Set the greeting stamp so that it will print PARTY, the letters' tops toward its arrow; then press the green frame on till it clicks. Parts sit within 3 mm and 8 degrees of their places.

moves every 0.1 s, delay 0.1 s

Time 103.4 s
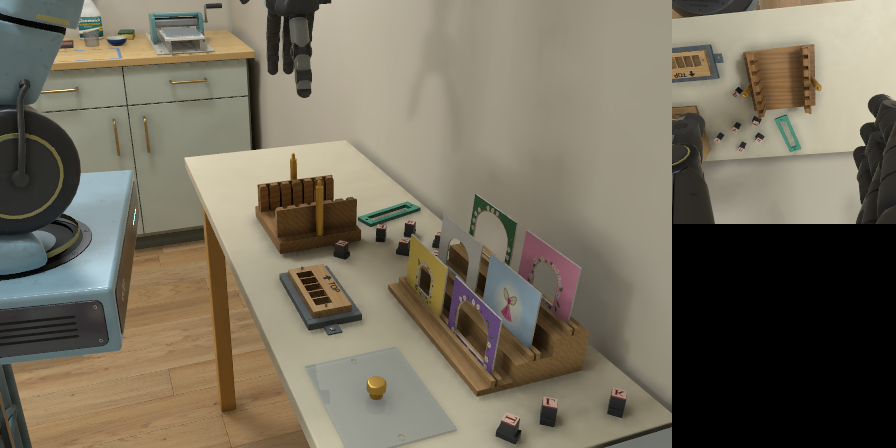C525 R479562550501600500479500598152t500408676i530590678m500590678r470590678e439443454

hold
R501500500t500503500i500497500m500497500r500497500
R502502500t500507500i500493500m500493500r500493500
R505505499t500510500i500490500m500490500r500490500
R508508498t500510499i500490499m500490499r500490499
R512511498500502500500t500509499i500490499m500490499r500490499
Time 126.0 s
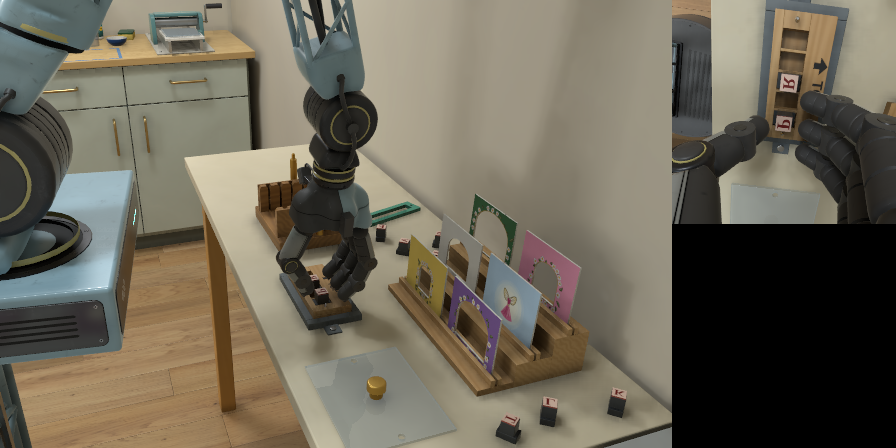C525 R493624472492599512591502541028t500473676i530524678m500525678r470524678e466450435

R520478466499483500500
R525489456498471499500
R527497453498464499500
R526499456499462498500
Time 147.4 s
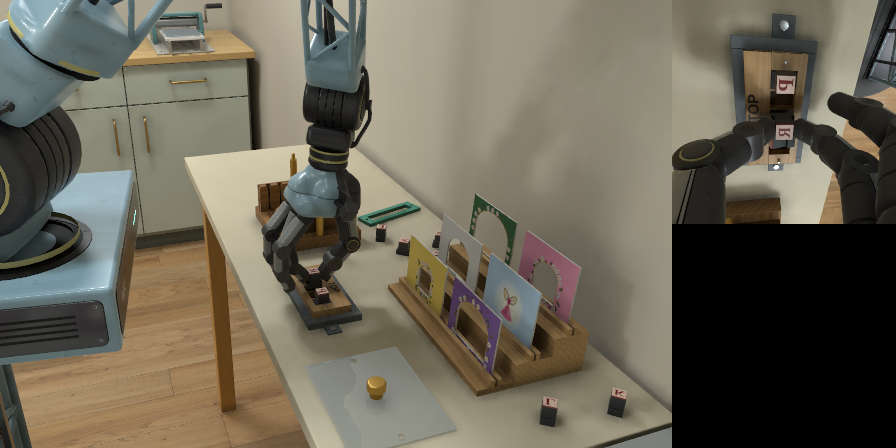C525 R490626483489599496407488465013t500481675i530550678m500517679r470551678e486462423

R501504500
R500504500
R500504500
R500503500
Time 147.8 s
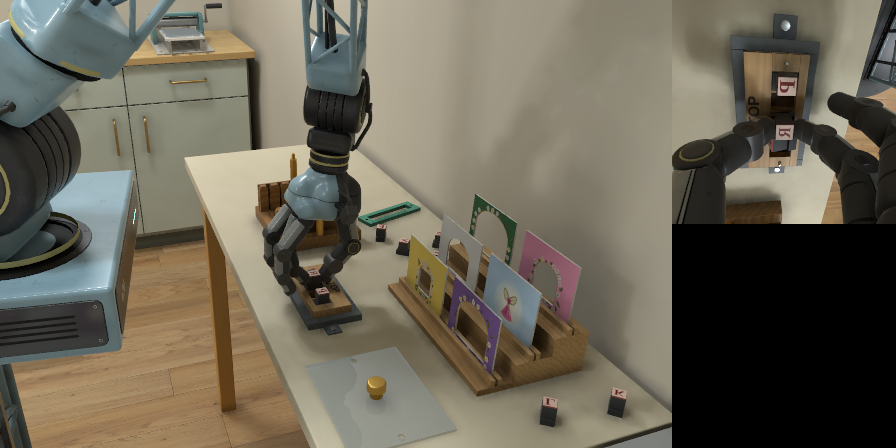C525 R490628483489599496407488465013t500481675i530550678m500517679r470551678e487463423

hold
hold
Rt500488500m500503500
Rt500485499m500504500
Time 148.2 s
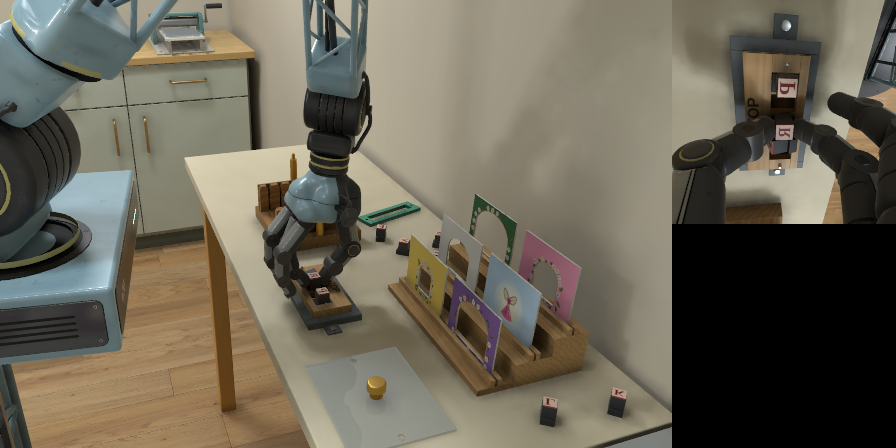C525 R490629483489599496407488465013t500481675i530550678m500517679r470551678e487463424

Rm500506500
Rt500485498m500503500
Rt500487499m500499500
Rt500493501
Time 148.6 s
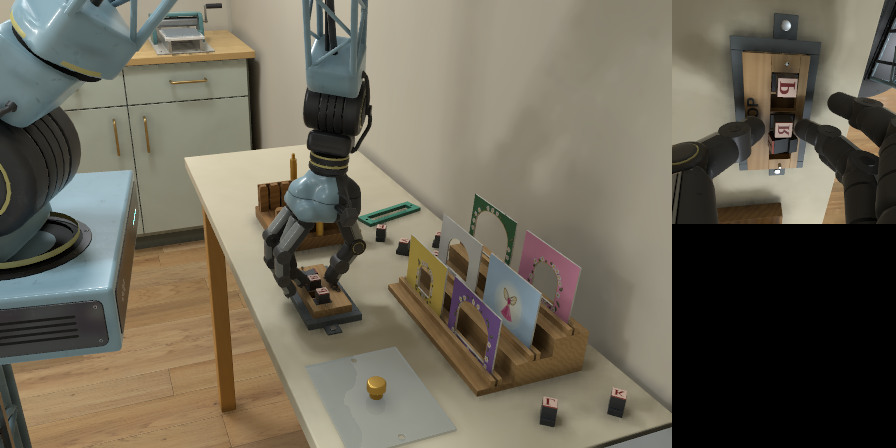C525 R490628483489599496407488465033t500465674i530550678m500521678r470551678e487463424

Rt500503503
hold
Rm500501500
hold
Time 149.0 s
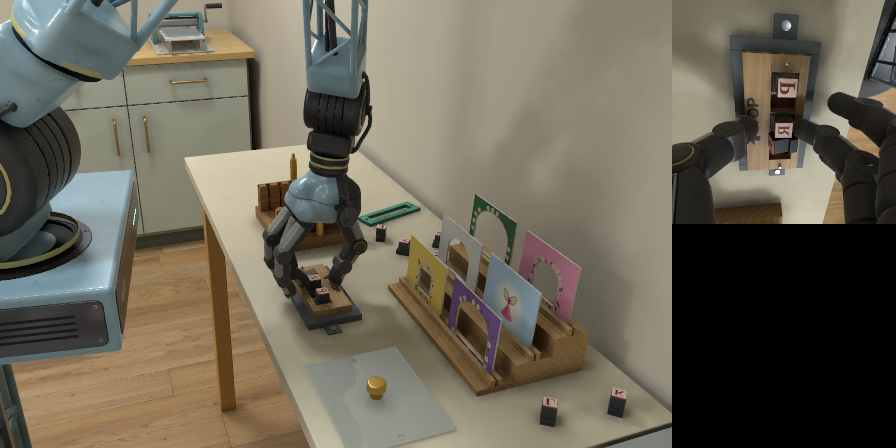C525 R490629483489599496407488465033t500463676i530550678m500519678r470551678e487463424

hold
hold
hold
R498499499
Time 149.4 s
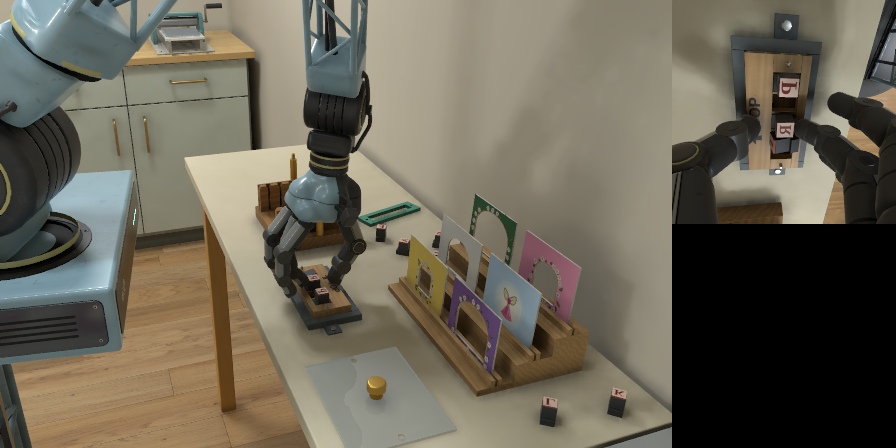C525 R490628483489599496407488465033t500464677i530550678m500520679r470551678e487463424

R498496499
R498491499
R499486500
R500485500
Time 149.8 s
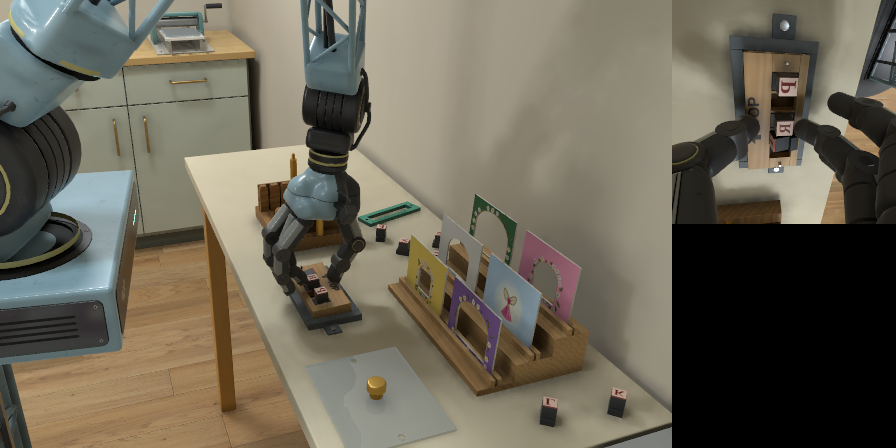C525 R489626483489599496407488465033t500464677i530550678m500520679r470551678e484461422

R501488501
R503493509
R505497518500501500500
R505499518
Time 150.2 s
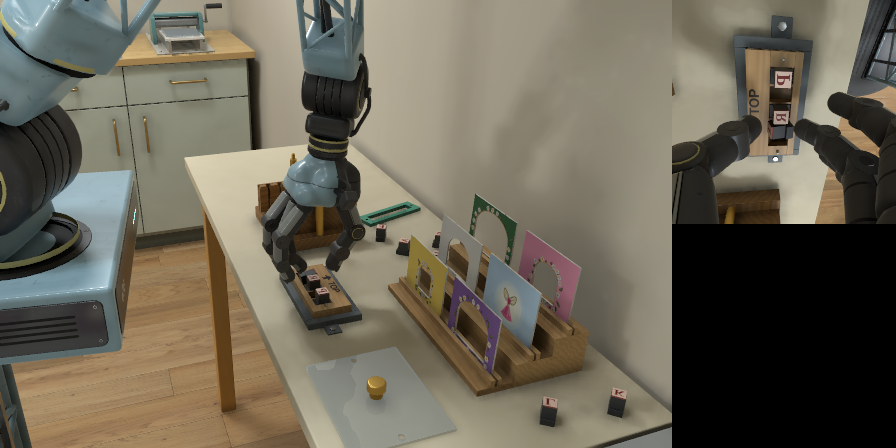C525 R490622484489599496407488465032t500465677i530550678m500520679r470551678e483460421

R503500512
R502500506
hold
hold
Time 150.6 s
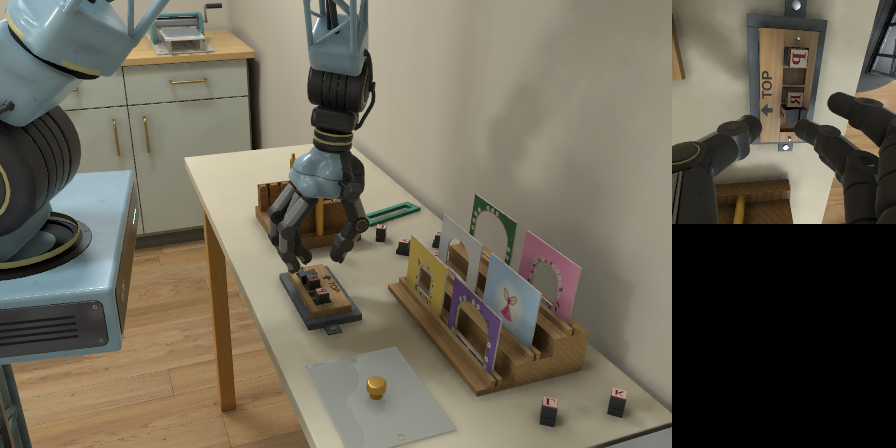C525 R491622490489599496407488465032t500465677i530550678m500520679r470551678e485461424

hold
R500504499501500498500
R499508499501500496500
R499509499501500496500
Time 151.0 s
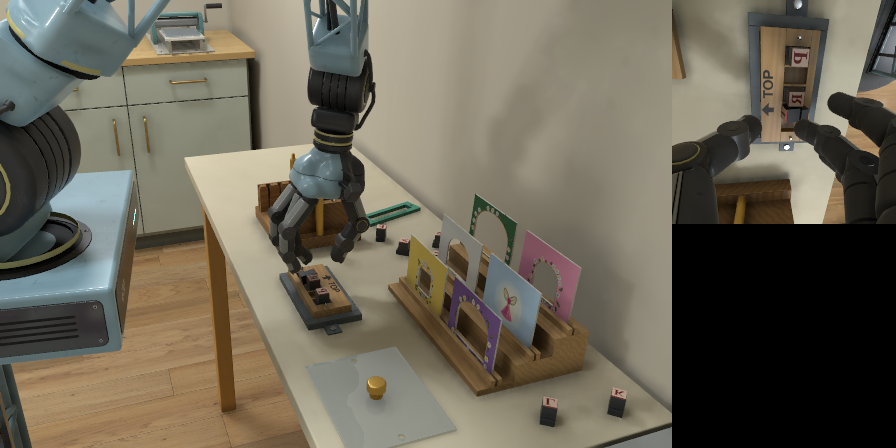C525 R492622490490599496407489465032t500465677i530550678m500520679r470551678e485461424

R500508499
R500507499501500499500
R499505500
R497502499
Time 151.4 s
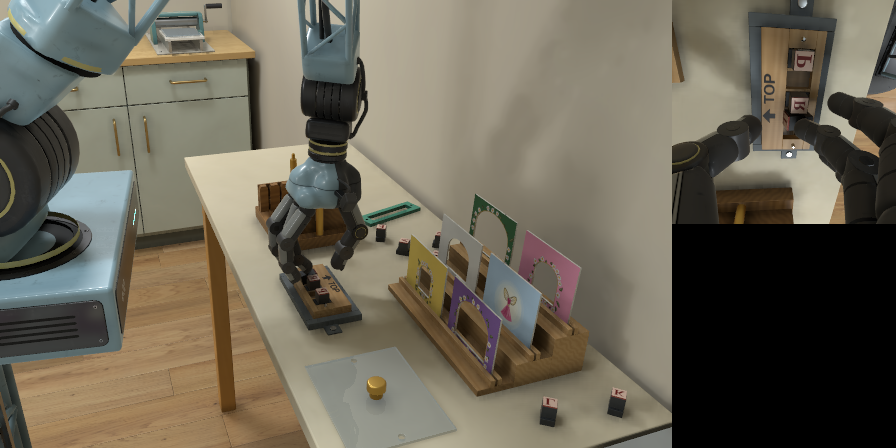C525 R491626490493600498407493465032t500465677i530550678m500520678r470551678e484461428

R496501499m500502500
R496501498m500504501
Rm500507501
R497502499m500508502
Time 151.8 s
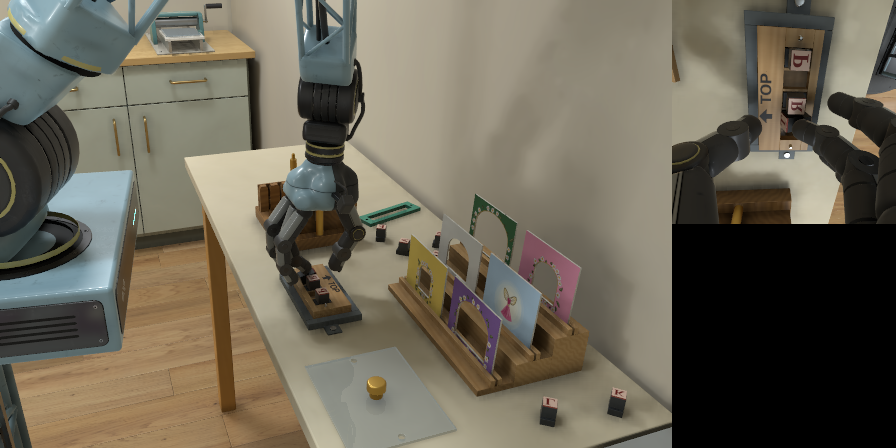C525 R490626489494600498406493465030t500465677i530550678m500519677r470551678e484461428

R497502499m500503501
R496501499m500499501
R496502499m500496501
R497502499m500496501
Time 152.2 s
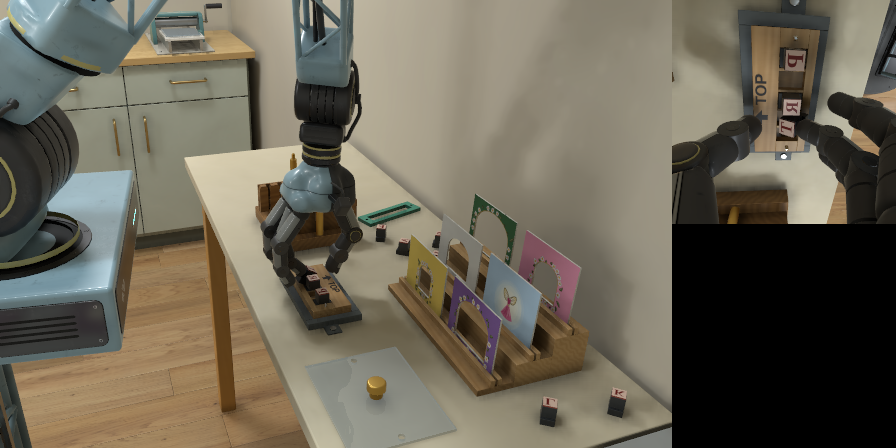C525 R489627489494600498406493465033t500465677i530550678m500522678r470551678e483461428

R497502498
R497502498m500503502
R496503498m500508502
R496503498m500513503
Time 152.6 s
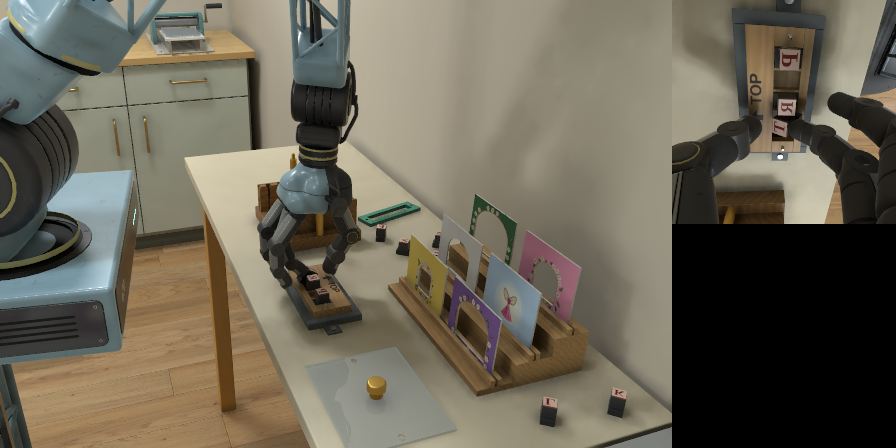C525 R488627489494600498407493465026t500465677i530550678m500515677r470551678e483460429

R496503498m500514503
Rm500516504
Rm500516504
Rm500501500
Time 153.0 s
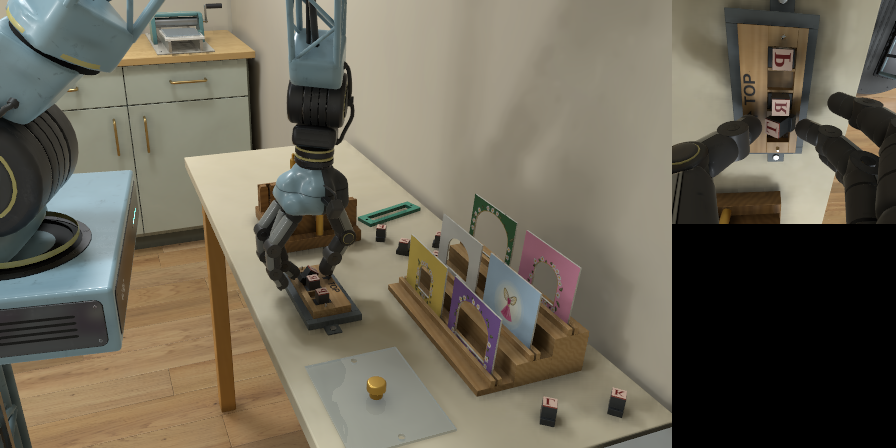C525 R486628488494600498407493465036t500465677i530550678m500525679r470551678e483460430

Rm500493498
Rm500491498
hold
hold
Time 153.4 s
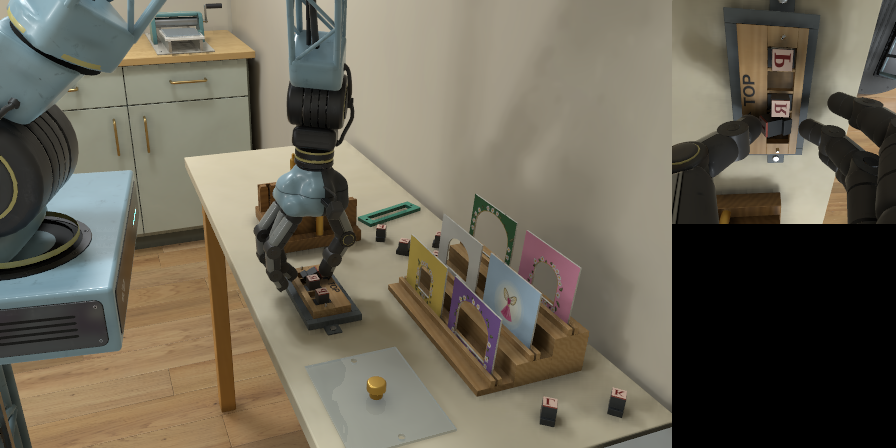C525 R487628488494600498407493465035t500465677i530550678m500524679r470551678e483460430

R501498500m500498500
R503495501499501500500
R504491502
R505488502500500500500
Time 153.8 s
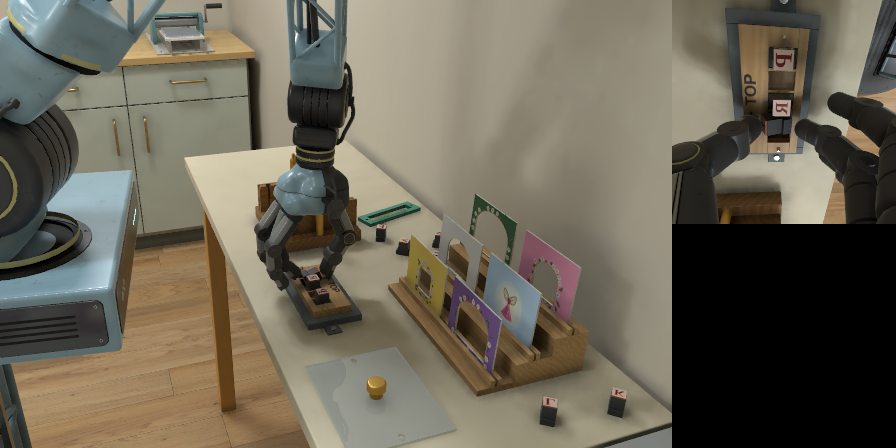C525 R487627488494600497406493466032t500465677i530550678m500521678r470551678e482460429

R506488502
R507490502
R506494502
R504497502
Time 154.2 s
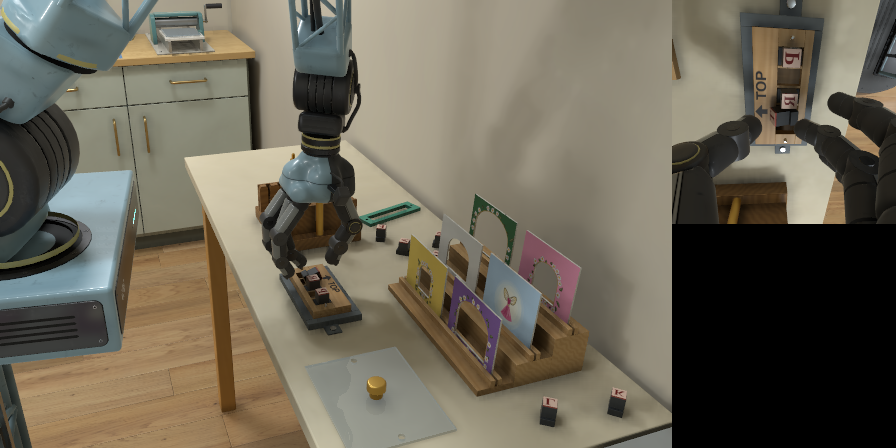C525 R490622489494600497406493466032t500465677i530550678m500520678r470551678e481458426

hold
hold
hold
Rt500502500m500494500
Rt500503499
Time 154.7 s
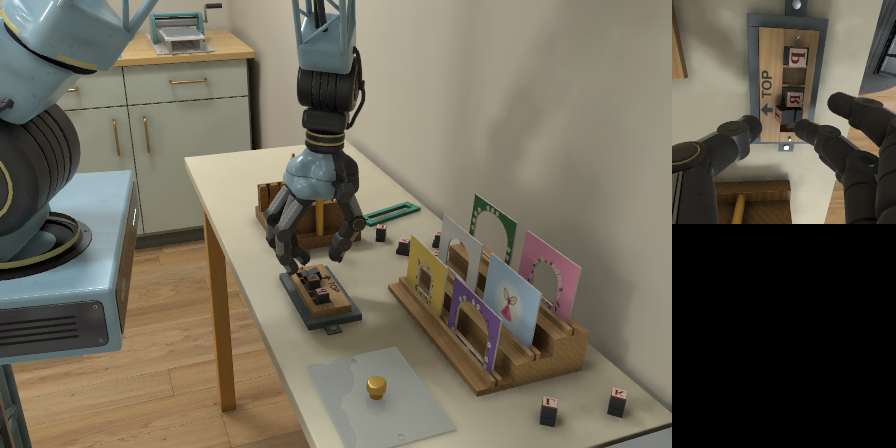C525 R490622490494600497406493466032t500465677i530550678m500520678r470551678e481459426

Rt500503499
hold
Rt500502500
hold
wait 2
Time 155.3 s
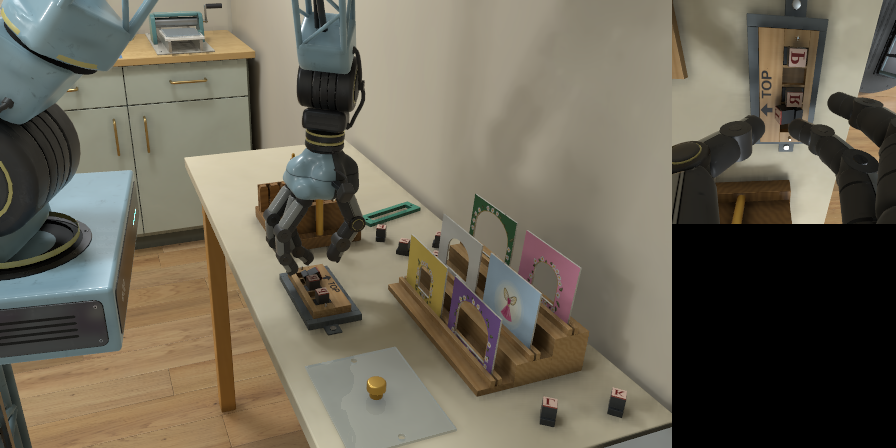C525 R490622490494600497406493466022t500469676i530550678m500515678r470551678e481459426

hold
R501505500499500502500
R502509501499500503500
R503511501499500504500
R501509501499500503500
R501507500499500502500
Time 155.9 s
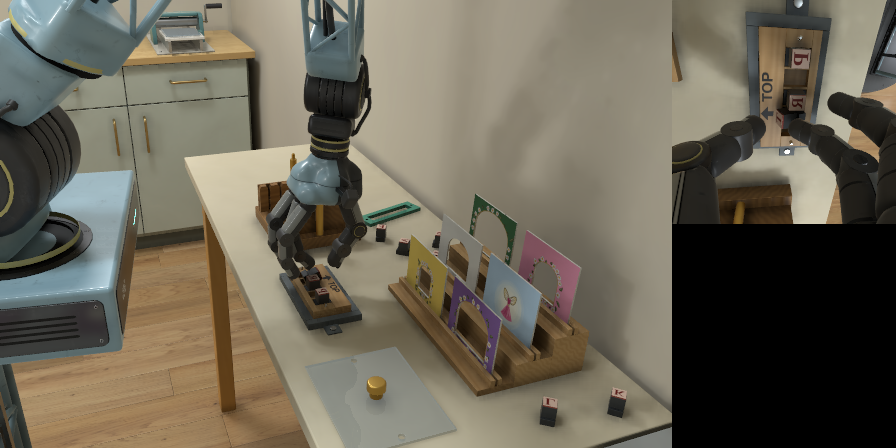C525 R491625490490599496407489466022t500469676i530550678m500515678r470551678e486462426

R500505500
R499503499
R497503499
R496502498m500501501
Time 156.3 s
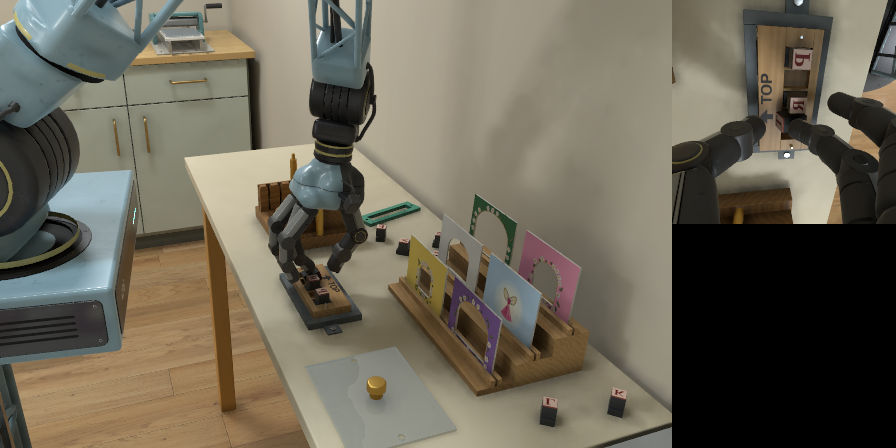C525 R491626490488599495407487466021t500469676i530550678m500514677r470551678e488464426

R495502498m500503502
R495503498m500505503
R495503498m500505503
R496503498m500503502
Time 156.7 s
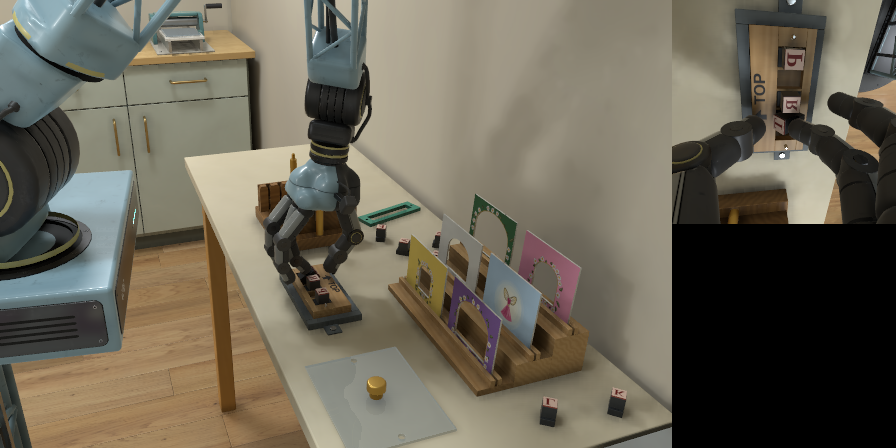C525 R489627489488599495407487466024t500469676i530550678m500516679r470551678e487464426

R496503498m500501502
R496503498m500501501
R496503498
R496503498m500505502
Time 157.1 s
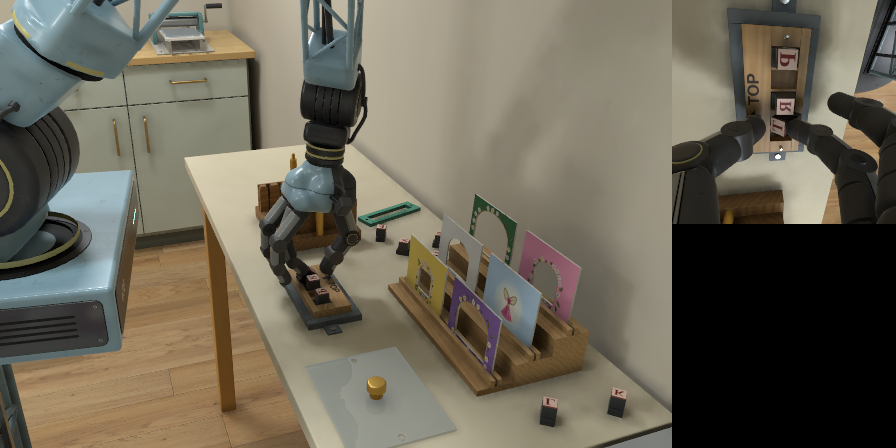C525 R488627489488599495407487466020t500469676i530550678m500512678r470551678e487463427

Rm500509502
R497503498m500512503
R497503498m500515504
Rm500516505
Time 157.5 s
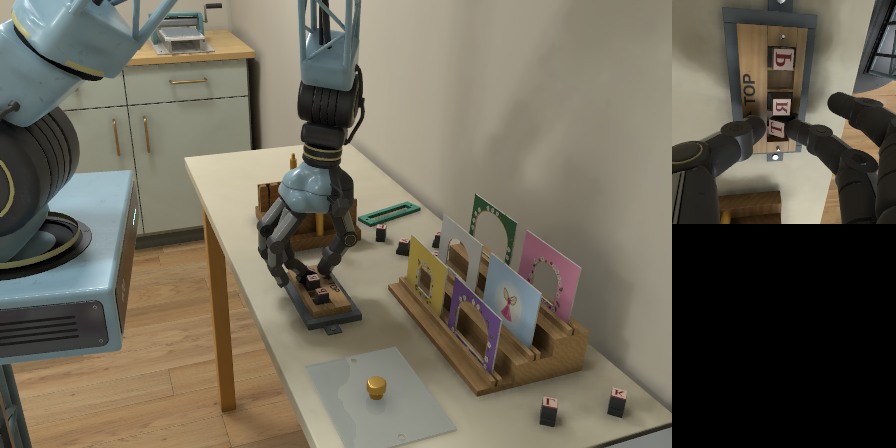C525 R487627488488599496407487466019t500469676i530550678m500512676r470551678e487463427

Rm500513504
Rm500501501
R499500500m500492498
Rm500490498
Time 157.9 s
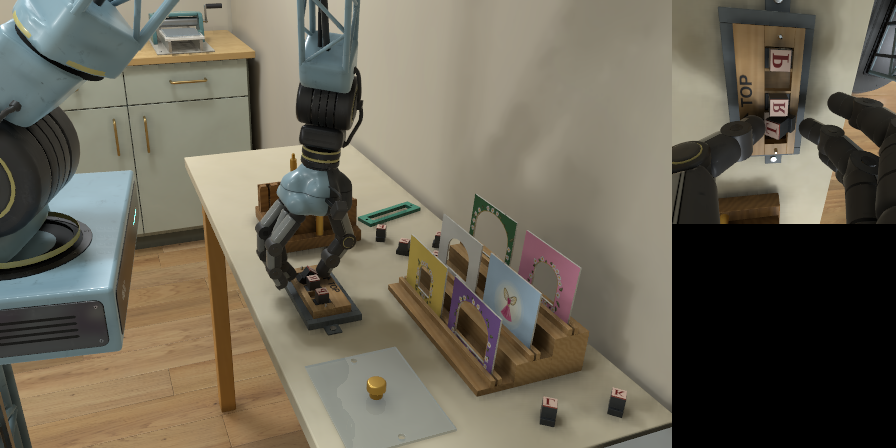C525 R486628488488599495407487466032t500469676i530550678m500524680r470551678e487463427

Rt500501499
Rm500496499
Rt500502499
Rm500498499
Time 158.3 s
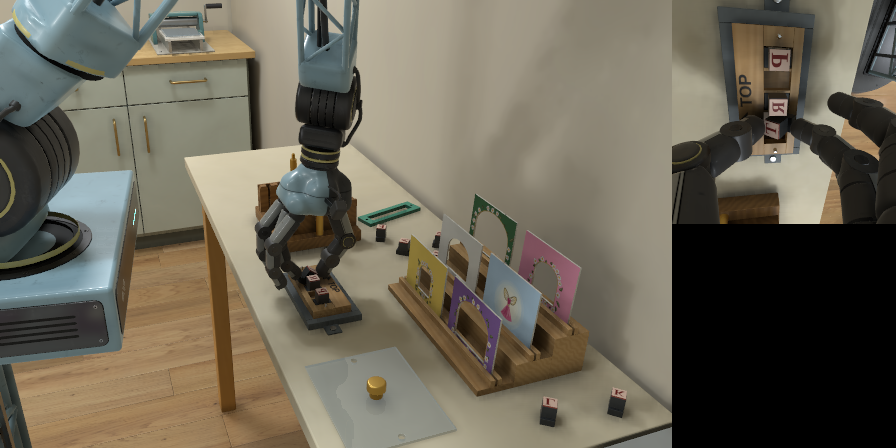C525 R486628488488599495407487466024t500469676i530550678m500516679r470551678e487463428

R500501500t500503500m500497499
R499501499m500495498
R498500499t500503501m500494498
R497499499
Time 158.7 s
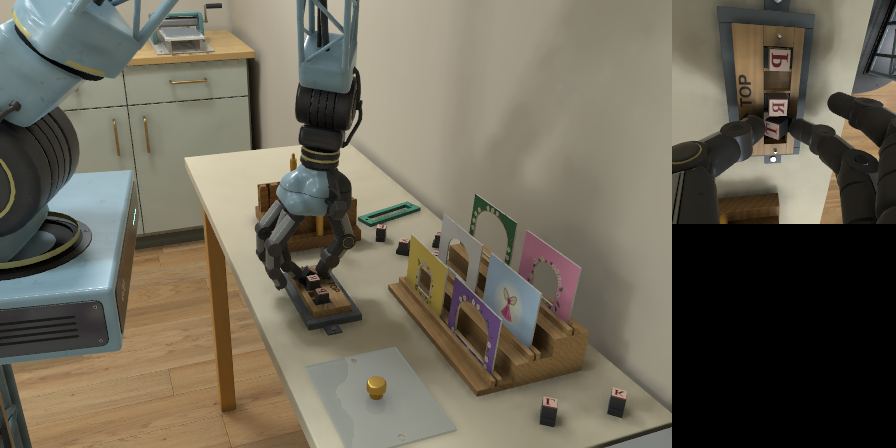C525 R486628488488599495407487466023t500469676i530550678m500515678r470551678e486463428

R497498499m500495499
R497498499t500504499m500497500
R497497499t500501499m500501501
R497498499t500499498m500505501
